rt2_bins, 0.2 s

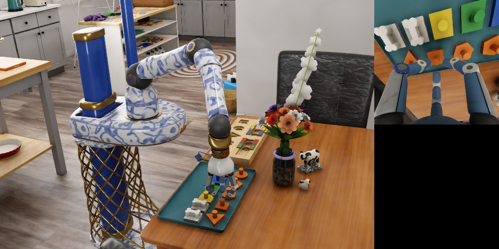R 517 -290 801, 0 1 -100, 67 74 1, 28, tips 0 -22 147, 20 12 147, -19 11 147. Base. Camera 943 -1432 1604, -39 83 -41, 91 40 -6

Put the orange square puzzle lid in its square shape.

0 129 128 113 128 128 128 209 128 131 128 127 128 127 131 126 128 128 128 128
